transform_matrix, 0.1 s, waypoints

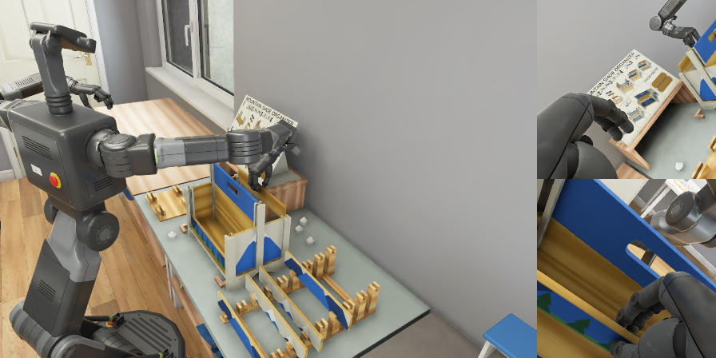R 432 -389 1026, 1 1 -100, -92 39 0, 3, tips 15 37 124, 24 55 125, 7 55 126, -10 40 59, -20 37 55. L 336 355 1183, 25 -43 -87, -43 76 -50, 60, tips 15 -9 124, 24 -84 125, 6 -84 125, -10 -40 66, -21 -39 60. Base. Camera -533 -1043 1719, 73 47 -49, 56 -83 4
right matrix: -0.395 -0.919 0.006 0.432 -0.919 0.395 0.014 -0.389 -0.015 0.000 -1.000 1.026; gripper: 0.003; thumb: 0.015 0.037 0.124; index: 0.024 0.055 0.125; middle: 0.007 0.055 0.126; ring: -0.010 0.040 0.059; little: -0.020 0.037 0.055
left matrix: -0.869 -0.428 0.249 0.336 -0.495 0.755 -0.430 0.355 -0.004 -0.496 -0.868 1.183; gripper: 0.060; thumb: 0.015 -0.009 0.124; index: 0.024 -0.084 0.125; middle: 0.006 -0.084 0.125; ring: -0.010 -0.040 0.066; little: -0.021 -0.039 0.060
base: 0.000 0.000 0.000

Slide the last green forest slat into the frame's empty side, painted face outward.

right matrix: -0.395 -0.919 0.006 0.433 -0.918 0.395 0.014 -0.389 -0.015 -0.001 -1.000 1.021; gripper: 0.000; thumb: 0.017 0.058 0.116; index: 0.021 0.044 0.120; middle: 0.005 0.043 0.120; ring: -0.010 0.041 0.059; little: -0.019 0.037 0.056
left matrix: -0.869 -0.428 0.249 0.336 -0.495 0.755 -0.430 0.355 -0.004 -0.497 -0.868 1.183; gripper: 0.059; thumb: 0.015 -0.010 0.124; little: -0.021 -0.038 0.059
